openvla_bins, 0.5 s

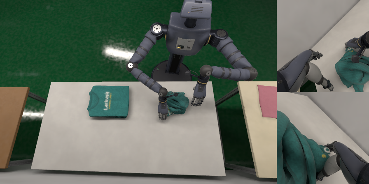R 214 165 1289, 6 34 94, 7 94 -34, 96, tips 15 -12 123, 21 106 124, 4 106 125, -13 107 122, -28 104 102. L 388 32 1088, 6 34 94, 19 -93 32, 96, tips 15 12 123, 21 -106 124, 4 -106 125, -13 -107 122, -28 -104 102. Base. Camera 2107, -6 -34 -94

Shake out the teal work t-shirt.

128 131 138 128 128 128 255 128 128 128 128 128 128 128 128 128 128 128 128 128 128 128 128 128 128 128 128 128 255 128 128 128 128 128 128 128 128 128 128 128 128 128 128 128 128 128 128
